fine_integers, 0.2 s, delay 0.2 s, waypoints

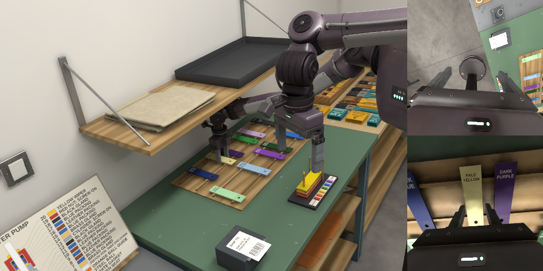R 356 -715 30, 0 0 -100, -91 -42 0, 47. L 512 -6 446, 0 0 -100, 0 -100 0, 110. Base. Camera 983 571 909, -35 -81 -47, -88 45 -13
35632,-71452,3021,26455,-16895,-33,4680,51196,-556,44555,-31396,15,38,11000,0,0,0

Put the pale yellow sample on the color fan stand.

35694,-71564,2933,26351,-17015,-44,680,51243,-542,44561,-31404,15,25,11000,37,18,2
